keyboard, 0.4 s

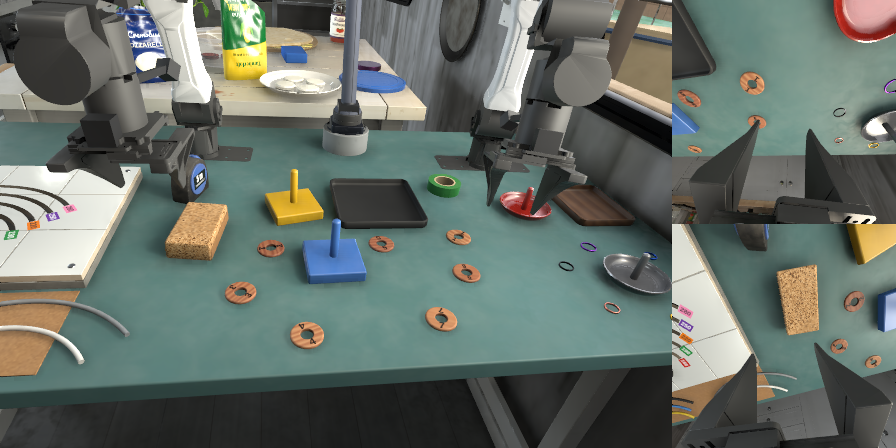R -217 273 492, 5 100 1, 100 -5 3, 75. L 285 307 551, -8 96 -27, 97 2 -23, 61. Camera 391, 4 55 83, 100 -7 0

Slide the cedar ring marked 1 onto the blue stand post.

L> a33 f17 w12 k6 e8 x3
